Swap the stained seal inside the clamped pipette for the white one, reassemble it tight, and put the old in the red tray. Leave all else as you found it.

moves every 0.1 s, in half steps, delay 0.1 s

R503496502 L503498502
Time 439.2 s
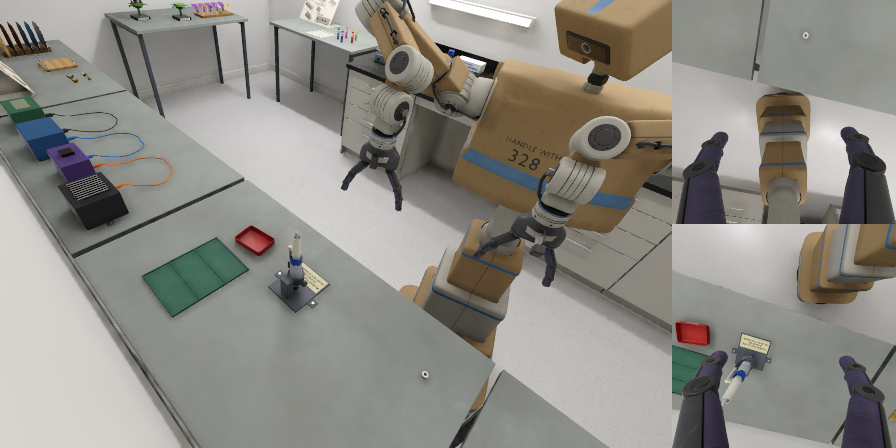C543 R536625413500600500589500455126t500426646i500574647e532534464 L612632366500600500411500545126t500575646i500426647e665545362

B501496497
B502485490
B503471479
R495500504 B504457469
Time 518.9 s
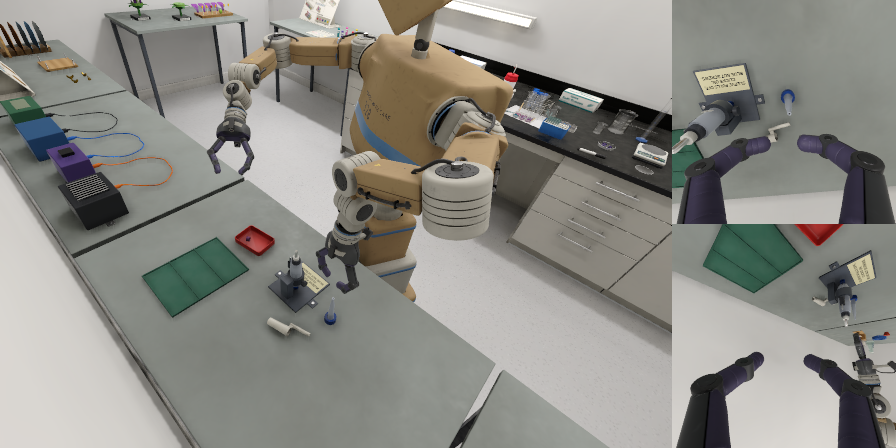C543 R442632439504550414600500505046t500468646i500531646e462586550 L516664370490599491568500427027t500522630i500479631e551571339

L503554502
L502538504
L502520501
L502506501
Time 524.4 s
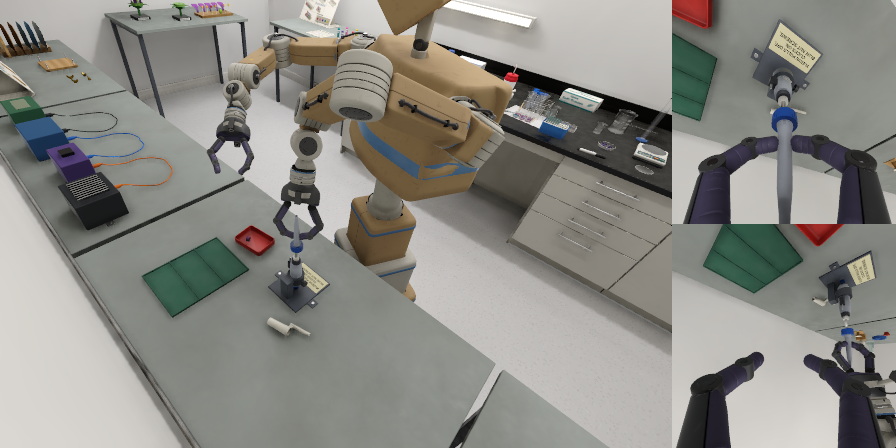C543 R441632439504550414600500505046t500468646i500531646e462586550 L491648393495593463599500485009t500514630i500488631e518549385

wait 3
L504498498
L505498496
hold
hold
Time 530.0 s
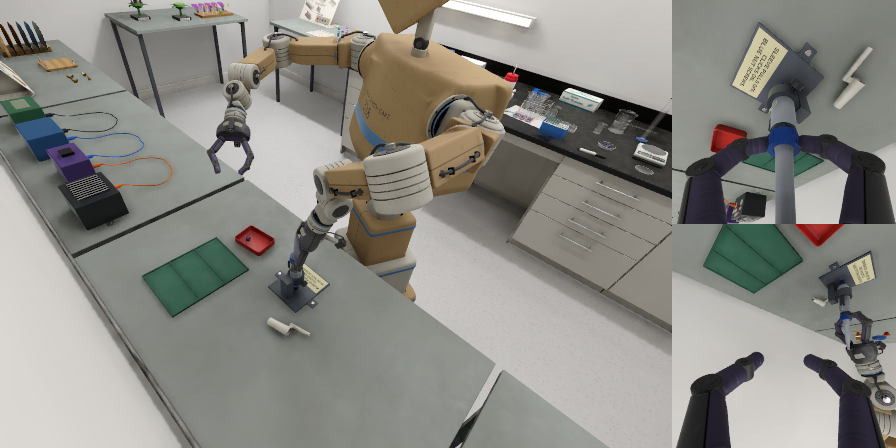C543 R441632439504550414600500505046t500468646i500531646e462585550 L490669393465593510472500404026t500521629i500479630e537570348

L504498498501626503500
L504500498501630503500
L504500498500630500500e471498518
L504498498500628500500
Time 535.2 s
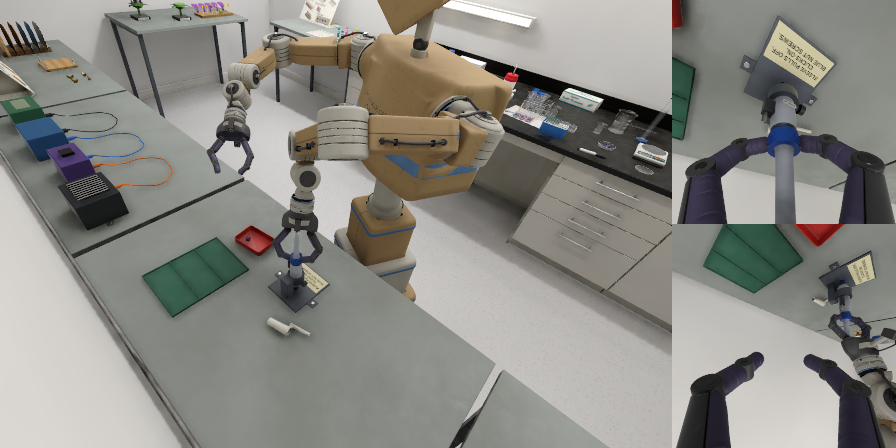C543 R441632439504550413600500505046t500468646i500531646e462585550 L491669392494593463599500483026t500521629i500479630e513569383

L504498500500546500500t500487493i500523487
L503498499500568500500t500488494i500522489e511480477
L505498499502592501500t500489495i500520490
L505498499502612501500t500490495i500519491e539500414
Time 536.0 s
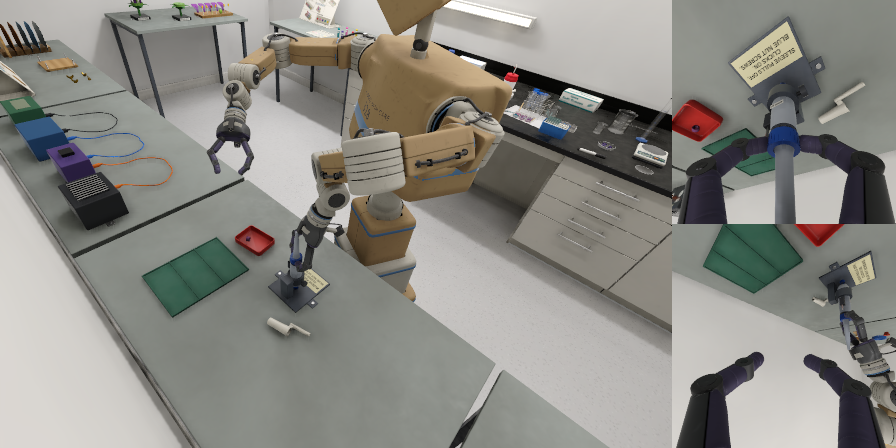C543 R441632439504550414600500505046t500468646i500531646e462586550 L490669393463593495514500401026t500521630i500479631e529569356

L504498498500622500500t500493497e587524419
L504498498500626500500e572528440
L504498498502628501500
L504498498502628501500i500514493
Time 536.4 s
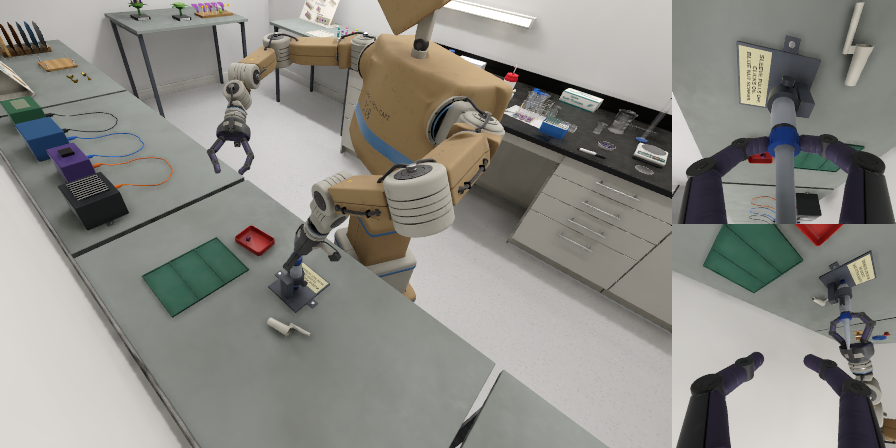C543 R442632439504550414600500505046t500468646i500531646e462586550 L490669394472593524434500425026t500522630i500479631e542573344

L502498497502628501500
L502498497500626500500e447498538
L502498497500628500500e429502561
L502498497500628500500e419502575
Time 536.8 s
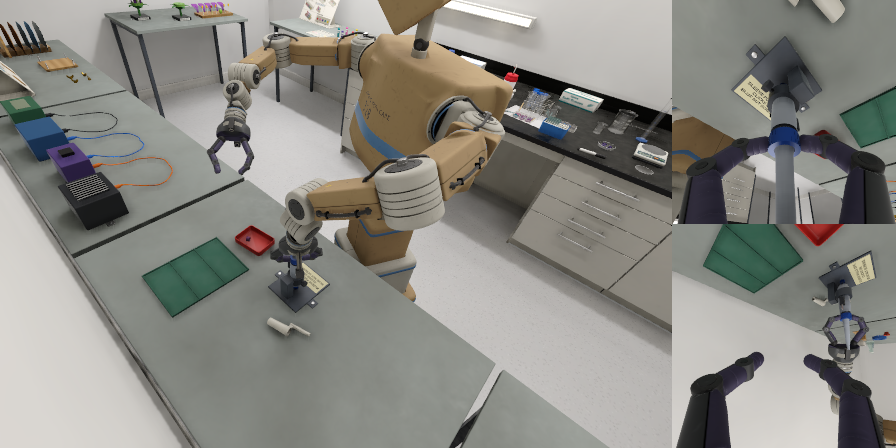C543 R441632439504550414600500505046t500468646i500531646e462585550 L491669394502593537400500505026t500522630i500480630e534572350

L502498497500626500500i500513494e416504595
L502498497498626499500e415508608
L503498499498626499500e424514618
L503498499500628500500
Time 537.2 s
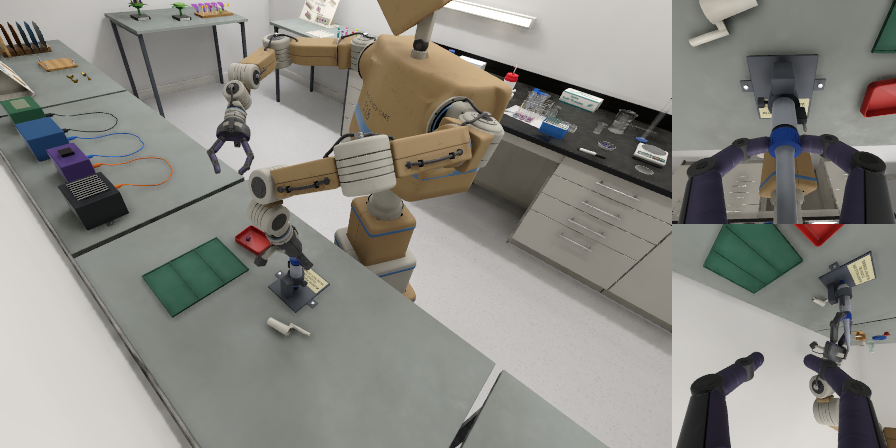C543 R441632439504550413600500505046t500468646i500531646e462586550 L492669393530593522442500582026t500522630i500480630e518573370

L503498499500624500500e454504610
L503496499500624500500
L504498500498612499500
L503498499497594501500
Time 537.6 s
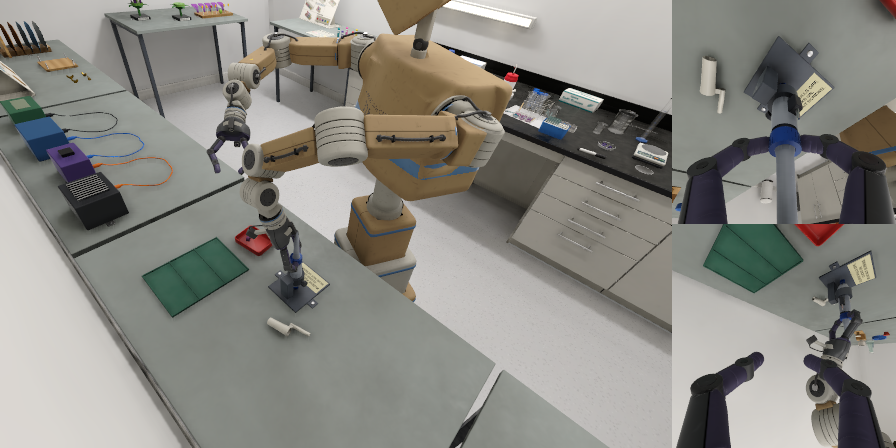C543 R441632439504550413600500505046t500468646i500531646e462585550 L492669393536593492523500597026t500522630i500480630e512571388

L503498499500570500500t500496499i500506498
L504498500500546500500t500501500i500500501
L504498500500516500500t500503500i500498500
L505498499500492500500t500505500i500496500
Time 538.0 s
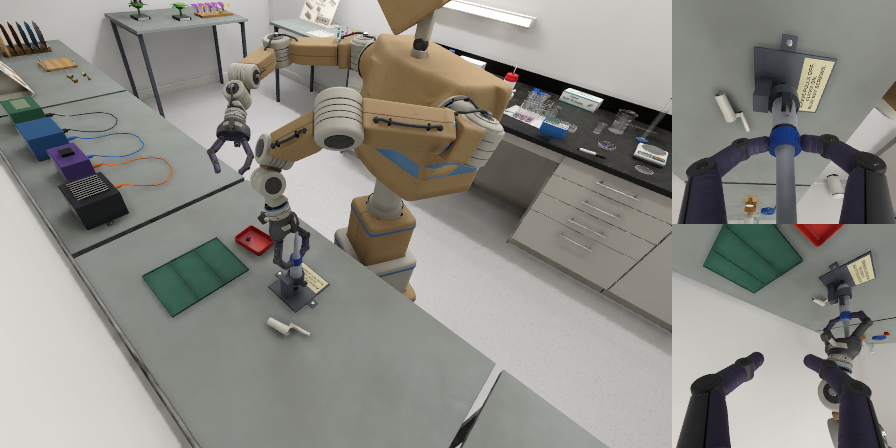C543 R441632439504550413600500505046t500468646i500531646e462585550 L492669392531593479556500583029t500524630i500478631e511567393

L504498498500466500500t500506500i500494499
L503498499500442500500t500503500i500494499
L504498500500414500500i500496500
L505498499502394501500
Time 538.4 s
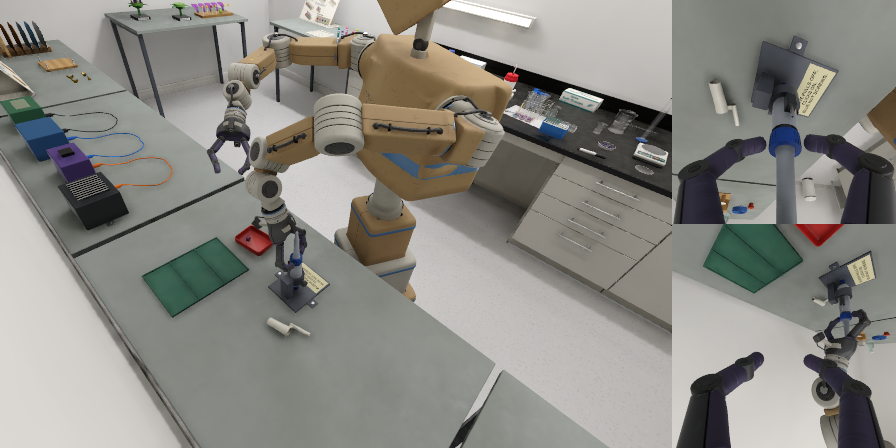C543 R441632439504550413600500505046t500468646i500531646e462585550 L492669393537593492521500598039t500529630i500473630e511571389

L504498498502380501500
L505498499500378500500
L505498499500374500500
L505498499500374500500
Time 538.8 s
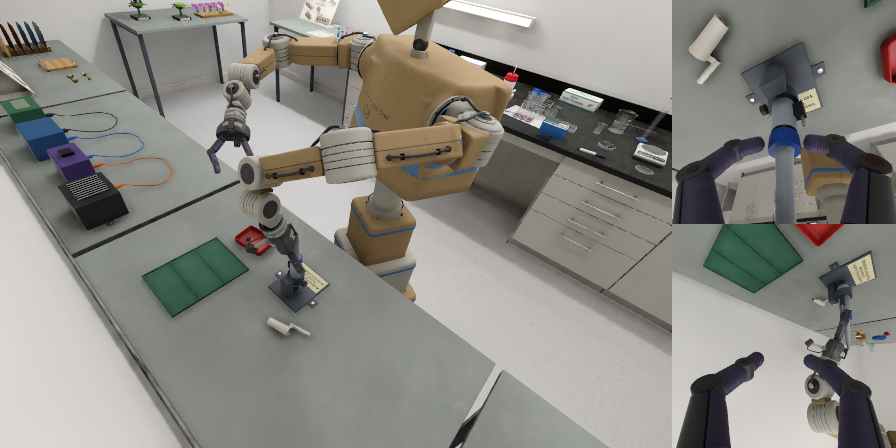C543 R441632439504550413600500505046t500468646i500531646e462585550 L492669393530593522439500580040t500528630i500472631e519576369

L505498499500374500500
L504496500500374500500
L503496499502374501500
L502496501502372501500
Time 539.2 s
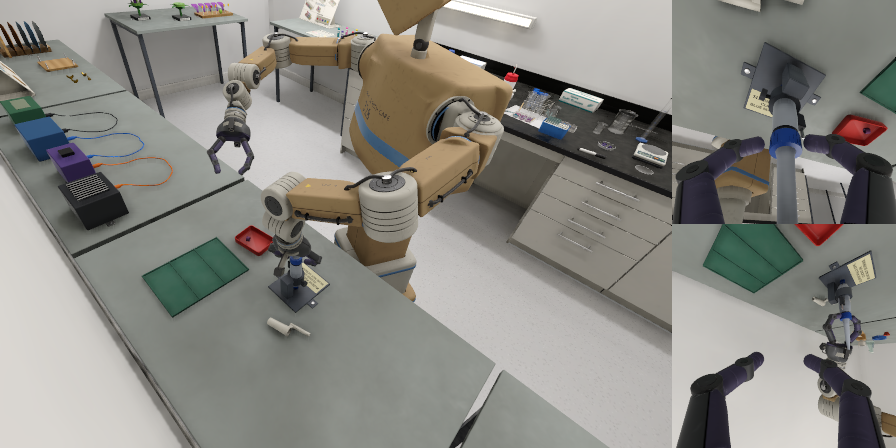C543 R442632439504550414600500505046t500468646i500531646e462585550 L491669393501593537400500504040t500528630i500472631e537584348

L502498501502372501500
L501498503502372501500
L502498504503374499500
L502498504501372498500
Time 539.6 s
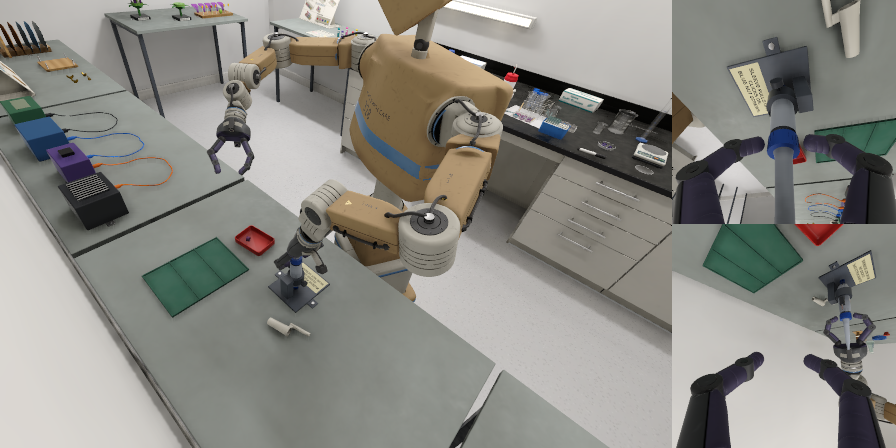C543 R442632438504550414600500505046t500468646i500531646e462586550 L491669393471593524435500424040t500528630i500472631e549591341

L502498501500376500500e456508527
L501496503500384500500
L501496503500388500500e405478567
L500496504500390500500e388442587
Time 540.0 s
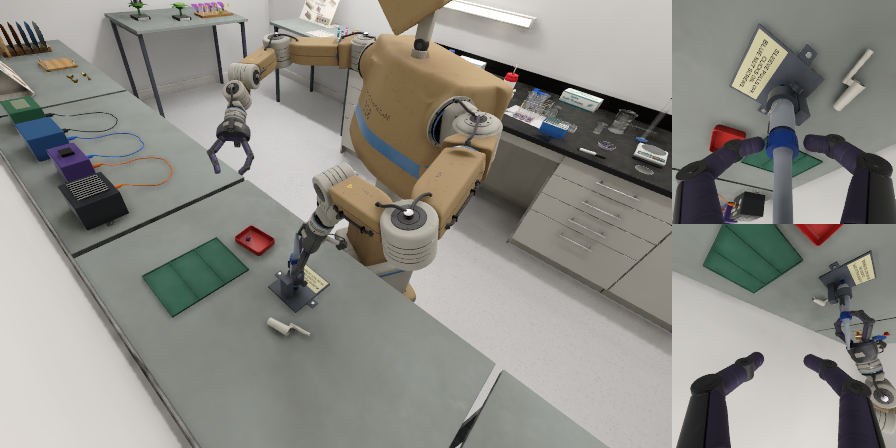C543 R441632438504550414600500505046t500468646i500531646e462586550 L491669393463593496512501401040t500528630i500472631e537591349

L500498500498388499500e388420608
L501496498498382499500e401416621
L502496497498380499500t500493500i500505500e423418627
L503494499498392499500e449434607
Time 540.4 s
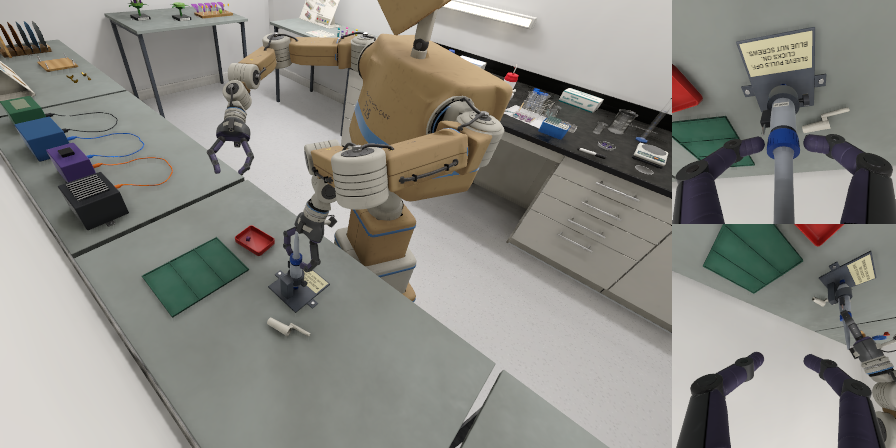C543 R441632439504550414600500505046t500468646i500531646e462585550 L491670392477593471580501439038t500527630i500473631e517575372

L501494498498412499500i500505500e470462578
L503498499500438500500i500505500e485486545
L503496499500462500500t500499498i500507497
L504498498500482500500t500490493i500520489
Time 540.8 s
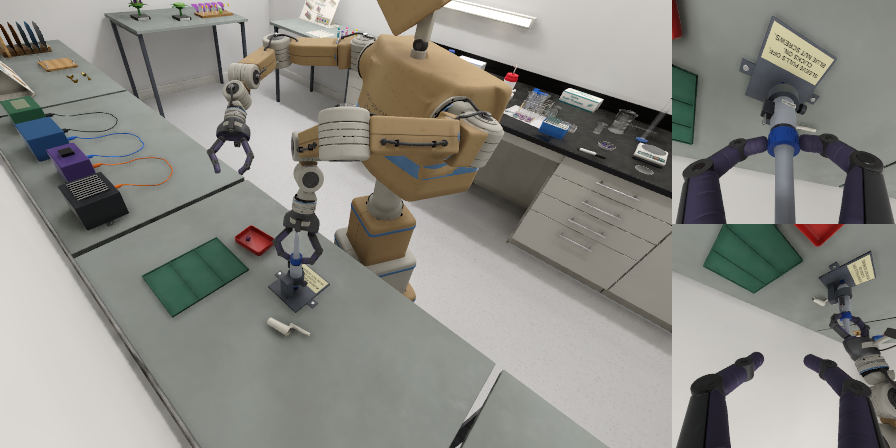C543 R441631439504550413600500505046t500468646i500531646e462585550 L491669392493593463599500483028t500523630i500478631e513569383

Lt500481488i500530479
hold
L504496500t500481490i500529482
Lt500483491i500527484
Lt500484492i500526485
L504498500502506501500t500487493i500523488
